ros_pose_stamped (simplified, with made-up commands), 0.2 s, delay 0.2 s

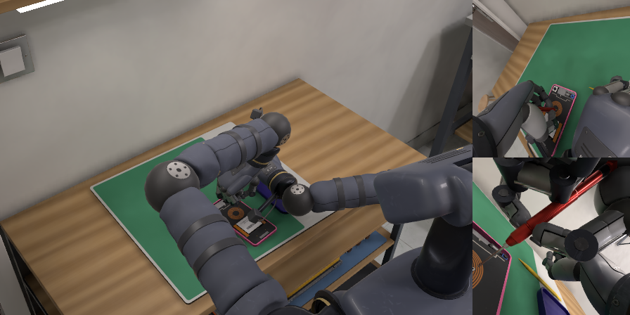R 689 13 835, 77 -5 -64, 62 31 72, 0, tips 35 65 102, 21 42 64, 5 40 64, -10 38 59, -22 38 55. L 557 85 848, -8 -18 -98, -20 -96 19, 0, tips 18 -36 107, 19 -57 108, 6 -45 63, -11 -43 56, -22 -42 51. Base. Camera -283 470 1796, 69 -31 -66, -39 -92 2
right_pose: {position: {x: 0.6885, y: 0.0132, z: 0.8350}, orientation: {x: 0.541, y: 0.725, z: 0.234, w: 0.356}}
right_gripper: {position: 0.0000}
right_thumb: {thumb_x: 0.0348, thumb_y: 0.0651, thumb_z: 0.1019}
right_index: {index_x: 0.0207, index_y: 0.0417, index_z: 0.0639}
right_middle: {middle_x: 0.0054, middle_y: 0.0400, middle_z: 0.0642}
right_ring: {ring_x: -0.0099, ring_y: 0.0380, ring_z: 0.0590}
right_little: {little_x: -0.0221, little_y: 0.0378, little_z: 0.0548}
left_pose: {position: {x: 0.5567, y: 0.0845, z: 0.8483}, orientation: {x: 0.990, y: -0.104, z: -0.030, w: 0.093}}
left_gripper: {position: 0.0000}
left_thumb: {thumb_x: 0.0177, thumb_y: -0.0359, thumb_z: 0.1066}
left_index: {index_x: 0.0188, index_y: -0.0565, index_z: 0.1079}
left_middle: {middle_x: 0.0061, middle_y: -0.0454, middle_z: 0.0631}
left_ring: {ring_x: -0.0105, ring_y: -0.0429, ring_z: 0.0558}
left_little: {little_x: -0.0218, little_y: -0.0418, little_z: 0.0510}
base: {forward: 0.0000, left: 0.0000, turn_left: 0.000}

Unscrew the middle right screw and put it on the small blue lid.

right_pose: {position: {x: 0.6884, y: 0.0134, z: 0.8351}, orientation: {x: 0.541, y: 0.725, z: 0.234, w: 0.356}}
right_thumb: {thumb_x: 0.0343, thumb_y: 0.0655, thumb_z: 0.1017}
right_index: {index_x: 0.0206, index_y: 0.0417, index_z: 0.0645}
right_middle: {middle_x: 0.0054, middle_y: 0.0397, middle_z: 0.0643}
right_ring: {ring_x: -0.0099, ring_y: 0.0380, ring_z: 0.0589}
right_little: {little_x: -0.0218, little_y: 0.0374, little_z: 0.0550}
left_pose: {position: {x: 0.5580, y: 0.0871, z: 0.8505}, orientation: {x: 0.911, y: -0.402, z: -0.058, w: 0.079}}
left_thumb: {thumb_x: 0.0183, thumb_y: -0.0438, thumb_z: 0.1026}
left_index: {index_x: 0.0198, index_y: -0.0507, index_z: 0.1049}
left_middle: {middle_x: 0.0062, middle_y: -0.0451, middle_z: 0.0628}
left_ring: {ring_x: -0.0108, ring_y: -0.0432, ring_z: 0.0554}
left_little: {little_x: -0.0213, little_y: -0.0417, little_z: 0.0510}
